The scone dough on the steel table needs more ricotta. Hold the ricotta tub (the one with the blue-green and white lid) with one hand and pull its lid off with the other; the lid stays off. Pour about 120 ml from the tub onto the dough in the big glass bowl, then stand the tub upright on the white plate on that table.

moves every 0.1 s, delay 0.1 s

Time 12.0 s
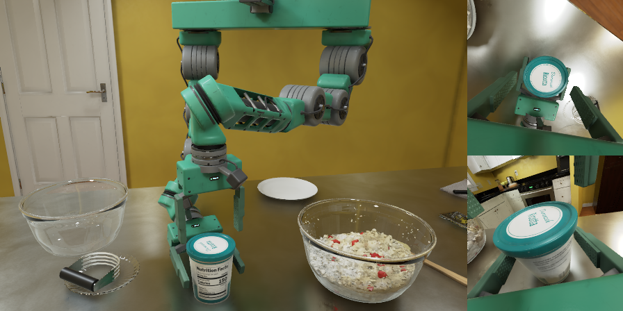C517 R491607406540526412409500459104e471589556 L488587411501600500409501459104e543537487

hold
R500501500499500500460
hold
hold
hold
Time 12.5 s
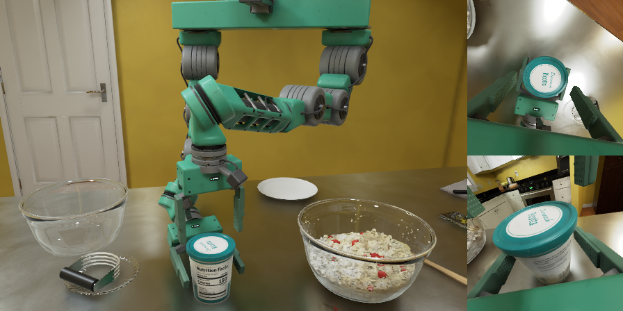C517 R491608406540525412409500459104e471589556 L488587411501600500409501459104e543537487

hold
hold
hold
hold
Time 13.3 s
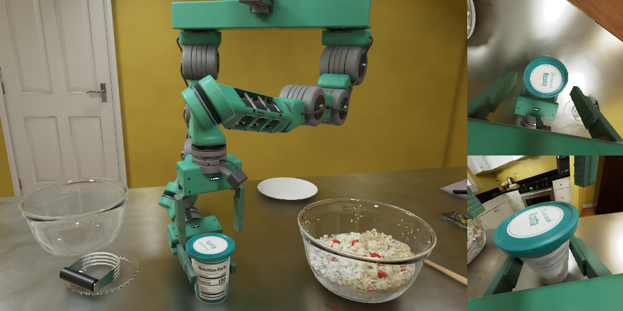C517 R491607405540525412409500459071e471589556 L488587411501600500409501459104e543537487

hold
R500501501500500500493
R500501501500500500490
L500504501
L500509501
L500515501
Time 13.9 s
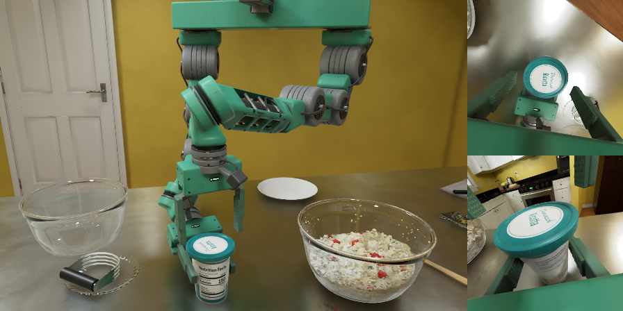C517 R491607405540525412409500459070e471589556 L488588411501600500409501459104e543537487

L500517500
L499516500
L500514500
hold
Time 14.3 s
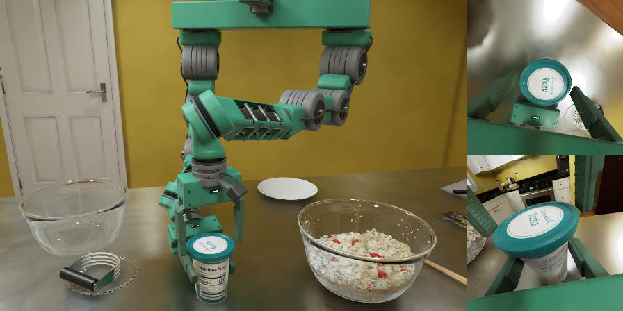C517 R491607405540525412409500459068e471589556 L488594411501600500409501459104e543540487

L500503501
hold
hold
L500500500
L500500500500500500483
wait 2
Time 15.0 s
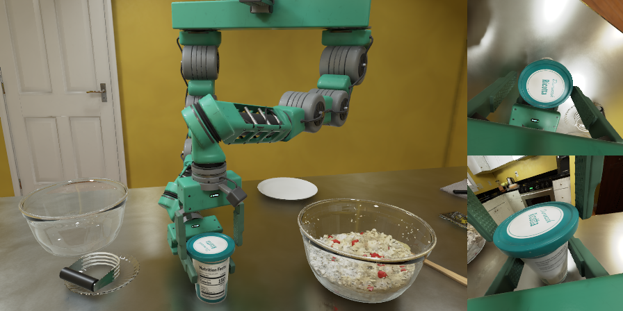C517 R491607405540525412409500459068e471589556 L488595411501600500409501459104e543541487

hold
hold
hold
hold
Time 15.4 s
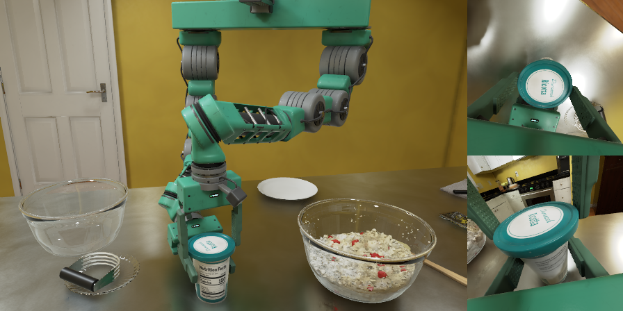C517 R491607406540525412409500459068e471589556 L488595411501600500409501459096e543541487

hold
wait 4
L500497500
L500493500
L500488500
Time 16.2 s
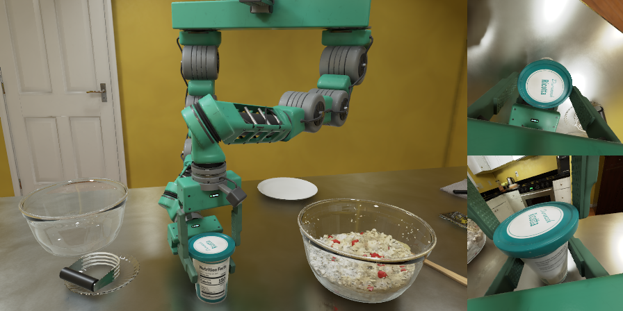C517 R491607406540525412409500459068e471589556 L488595411501600500409501459096e543541487

L500483499
R499503499 L499476499
L500472500
L500480501
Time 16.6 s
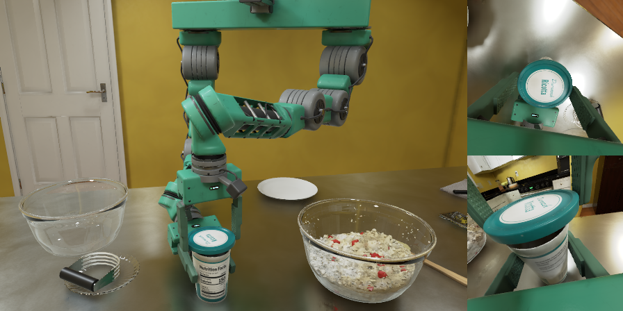C517 R491607406540525412409500459068e471589556 L488590411500600500409500459096e543539487

L500484501
L500490500
hold
hold
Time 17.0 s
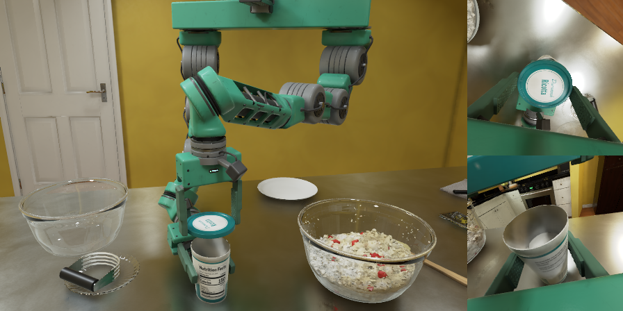C517 R491607406540525412409500459068e471589556 L488583411501600500409500459096e543535487

hold
L506499504500498500500
L514498508500496500500
Re500501500 L529497516500491500500e520515518
